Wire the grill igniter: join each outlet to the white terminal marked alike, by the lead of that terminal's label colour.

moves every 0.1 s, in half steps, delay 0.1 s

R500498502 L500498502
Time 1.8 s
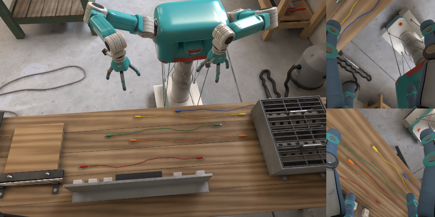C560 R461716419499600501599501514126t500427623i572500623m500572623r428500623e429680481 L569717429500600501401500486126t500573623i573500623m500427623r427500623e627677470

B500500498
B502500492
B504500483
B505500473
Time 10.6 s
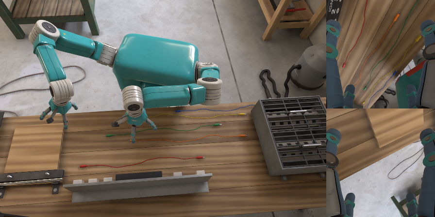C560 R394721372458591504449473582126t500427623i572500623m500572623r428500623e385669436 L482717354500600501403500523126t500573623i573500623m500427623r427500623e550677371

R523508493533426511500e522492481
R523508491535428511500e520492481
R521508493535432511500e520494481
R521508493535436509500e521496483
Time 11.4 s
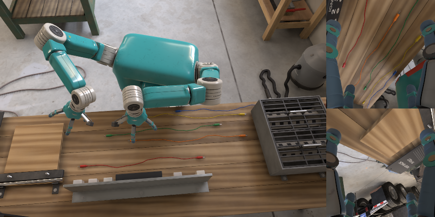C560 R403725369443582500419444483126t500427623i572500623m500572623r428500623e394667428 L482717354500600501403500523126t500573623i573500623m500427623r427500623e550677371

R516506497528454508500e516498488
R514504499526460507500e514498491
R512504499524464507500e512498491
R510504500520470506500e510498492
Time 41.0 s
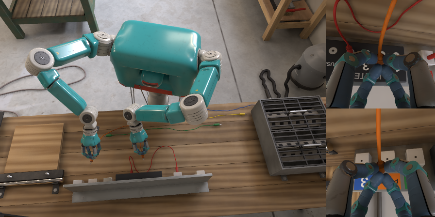C560 R422763334494577436566455440008t500488621i515500622m500509619r497500617e382679409 L481765339515577438556545569004t500513621i514500622m500496617r494500617e536692360

R478498476498482500500 L439494473498520502500t500485491i476500484m500512491r513500491
R485500479498488500500 L459496474500514502500
R495500485500494500500 L481500480500508500500
R502498489 L493500487
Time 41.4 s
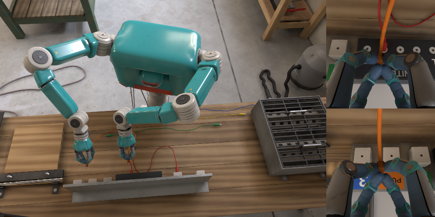C560 R417763329503576436573454450008t500488621i515500622m500509619r497500617e380680410 L467764332505577436566545560004t500513621i514500622m500496617r494500617e530694362

R501498496
R500498500 L502498500
hold
hold
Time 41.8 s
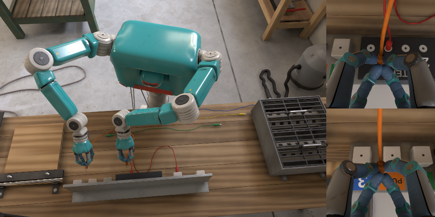C560 R417764327504577436574454450008t500488621i515500622m500509619r497500617e381680409 L466765330504577436567545559004t500513621i514500622m500496617r494500617e529695363

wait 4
R500496502
hold
hold
R506504501 L496506499
R512514497 L491516496
R521528493 L483528489
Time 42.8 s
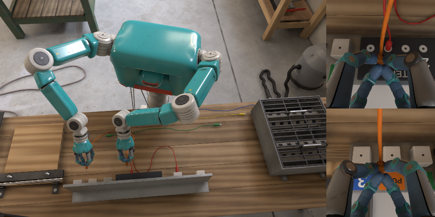C560 R417764327504577436574454450008t500488621i515500622m500509619r497500617e381680409 L466766330504577436567546559004t500513621i514500622m500496617r494500617e529695363

R526538490502500500500 L478536484502500500500
R524538487 L481538480
R521530483e525522472 L485530479
R513518483e522514479 L494518481
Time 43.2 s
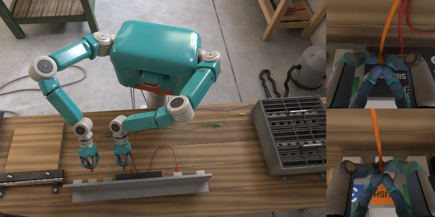C560 R422772325504577437574455450008t500488621i515500622m500509619r497500617e384686404 L462773326505577437567545559004t500513621i514500622m500496617r494500617e525702364

R506506482e515508486 L500506482
R503500485e512506489 L500500484
R501496485 L501498485
R500496490 L502498489
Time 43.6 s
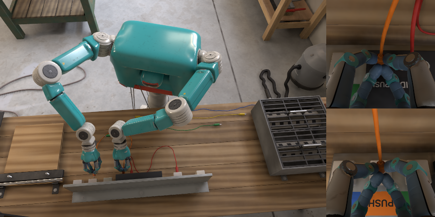C560 R424775321504577437574455450008t500488621i515500622m500509619r497500617e388688400 L461776322504577437567545559004t500513621i514500622m500496617r494500617e524706365

R501496494 L502496491t500484490i475500483m500514490r515500490
R501498496t500508495i482500490m500491495r505500496 Lt500481488i472500480m500517488r518500487
Rt500511494i479500488m500488493r509500494 Lt500479485i469500476m500520484r520500484
Rt500514492i475500484m500485490r512500491 Lt500478484i468500474m500521482r522500482
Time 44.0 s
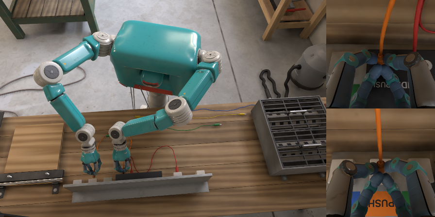C560 R424775319504577437574455450008t500487621i515500622m500509619r497500617e389689399 L460776321504577437567545559004t500513621i514500622m500496617r494500617e524706364

Rt500516490i472500480m500482486r515500488 Lm500521483
Rt500519487i468500475m500478482r519500484 Li468500475
Rt500520486i468500474m500477481r519500483 L503498493
Rm500478483r518500485 L504498491
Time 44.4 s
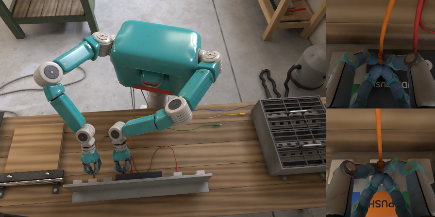C560 R424775319504577437574455450006t500488620i514500622m500508618r499500616e389689399 L460776321504577437567545559003t500512621i514500621m500496617r494500617e524706364

Rt500519487i468500475r517500485
R502496498
Rt500518488i469500476m500486489r500500502
Rt500516489i471500479m500493495r491500511
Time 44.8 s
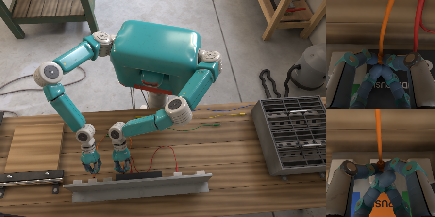C560 R424775319504577437574455450000t500489620i514500622m500498612r516500601e389689399 L460776321504577437567545559003t500512621i514500621m500496617r494500617e524706364

Rt500514491i474500482m500496497r488500512
Rt500513492i476500484m500497498r488500511 L503496497
Rt500511493i478500486m500498498r488500510 L503496503
Rt500510494i479500487m500499498r488500510 L503494514
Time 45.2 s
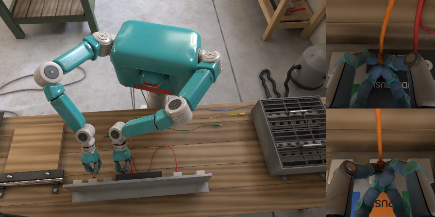C560 R424775319504577437574455450000t500488620i514500622m500499614r514500605e389689399 L460776321504577437567545559003t500512621i514500621m500496617r494500617e524706364

Ri480500488m500499498 L503488524t500481488i471500478m500518486r519500486
Rm500497497 L508478529t500486492i477500485m500512492r513500492
Rt500512493i478500486m500493495r494500506 L513468530
Rt500513492i476500484m500491493r496500504 L518458527498500500500r513500491
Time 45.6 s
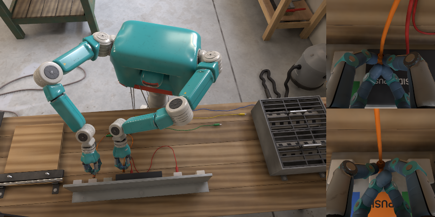C560 R424775319504577437574455450002t500488620i514500622m500503617r510500608e389689399 L461774325504577436567545559002t500512621i514500622m500496617r494500617e525703364

Rt500514492i475500484m500490492r497500503 L520456526
L516464519
Rt500513492i476500484m500491493r496500504 L511476512
L506488507t500486492i478500486m500511492r512500492
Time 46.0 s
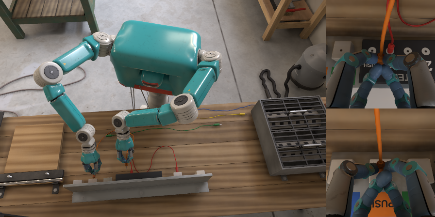C560 R424775319504577437574455450001t500488620i514500622m500502616r510500607e389689399 L465766330504576436567546558003t500512621i514500622m500496617r494500618e529696363

Rt500512493i477500485m500493494r495500505
Lt500489494i481500489m500508495r509500495
Lt500493496i486500493m500503498r504500498
hold
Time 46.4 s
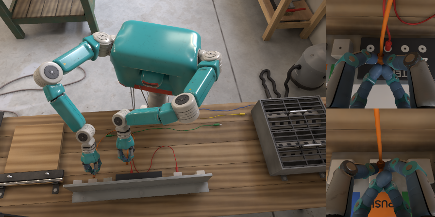C560 R424775319504577437574455450001t500488621i514500622m500502616r510500607e389689399 L466765331504577436567545559004t500513621i514500622m500496617r493500618e529694363

Li486500492m500503498r504500497
Ri478500486r494500506 L498502498i487500492m500503498r504500497
L493510495
L488522490
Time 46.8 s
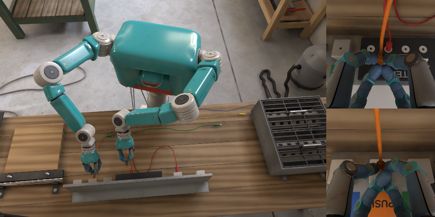C560 R424775319504577437574455450001t500488621i514500622m500503616r510500608e389689399 L465766331504577436567545559005t500513621i515500622m500495618r492500618e529695363

L482534483t500491496i484500492m500505497r506500497
L481538480
L483534479502500500500
L489524478
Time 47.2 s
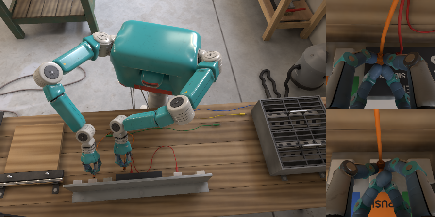C560 R424775319504577437574455450001t500488621i514500622m500503616r510500608e389689399 L462773327504577436567545559005t500513622i515500622m500495618r492500618e525701364

L495514479
L500504480t500493496i486500493m500503498r504500498
L502498483
L501496487i487500493m500502499r503500498
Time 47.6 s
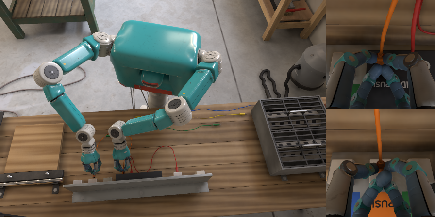C560 R424775319504577437574455450001t500488621i514500622m500503616r510500608e389689399 L461776322504577437567545559005t500513622i515500622m500495618r492500619e523705365

L502496491t500493496
L503498493t500491495i484500491m500506497r506500496
Rm500494495 L503498493t500488493i480500488m500510494r511500493
Lt500484490i476500484m500514490r515500490
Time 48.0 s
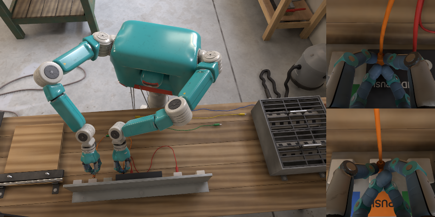C560 R424775319504577437574455450001t500488621i514500622m500503616r510500608e389689399 L461776321504577437567545559005t500513622i515500622m500495618r492500618e523706365

Lt500482488i473500481m500516487r518500487
Lt500480487i470500478m500519485r520500484
R501498496t500519487i468499476m500484486r503500498 L503496493t500471476i460500460m500529469r531500468
R501498494t500525480i462500465m500477476r509500491 L504496489t500468471i458500452m500532462r533500461
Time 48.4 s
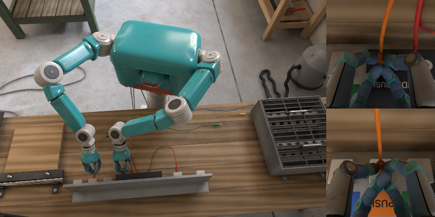C560 R424775319504577437574455450001t500488621i514500622m500503616r510500608e389689399 L460776321504577437567545559002t500512621i514500621m500496617r494500617e523706365

R502498489i462500464m500477476r509500491 L505498487i458500450m500532461r533500461
R501498487t500526480i460500463m500480481r505500498 L506498482t500469471
R501498485i461500464m500484484r499500505 L506498482m500531462r533500462
R500498482t500526481i461500465m500486487r496500508 L505498478498498500500
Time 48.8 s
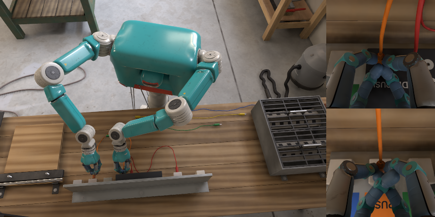C560 R424775318504577437574455450000t500488620i514500622m500495611r520500598e390689398 L461776320504578437567544559001t500511620i514500621m500497616r494500616e524706364

R500498480t500525482i463500467m500487488r494500507 L507498474
R499498478t500523483i464500470m500489490r493500508 L508498472
R501498477t500520487i469500477m500494495r489500511 L510498469
R499498478t500514492i476500486m500501501r484500516 L510500471
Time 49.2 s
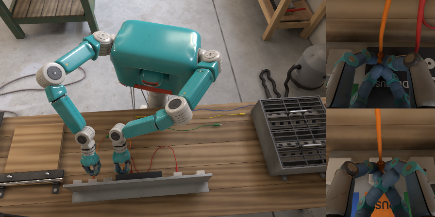C560 R424775317504578437574455449000t500488622i514500622m500495611r520500600e392689397 L461776318504578437567545559000t500511620i514500621m500497616r494500616e524707364

R501500475t500509495i483500491m500506505r479500518 L508502474
Rt500506497i487500494m500509506r478500518 L507504474
R502504481t500504498i490500496m500508504r481500514 L506504472
R501502487t500502499i492500497m500506502r484500511 L504502472
